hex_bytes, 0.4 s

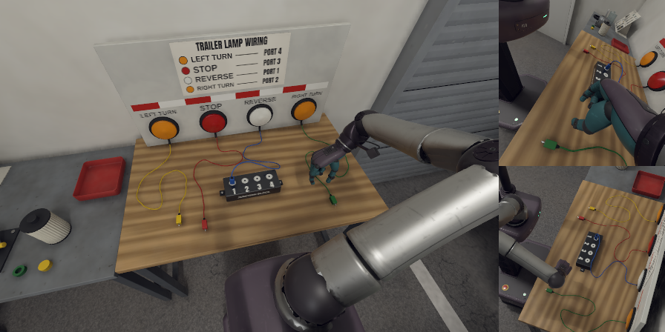R 250 628 428, 3 97 -23, -99 1 -12, 25, tips 15 19 125, 15 75 126, 6 43 74, -10 40 66, -22 39 60. Base. Camera 758, 0 79 62, 100 0 0

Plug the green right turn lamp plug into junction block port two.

7125AE934832B6A77CBDF800800800800800800800800800800800800800800800800800800
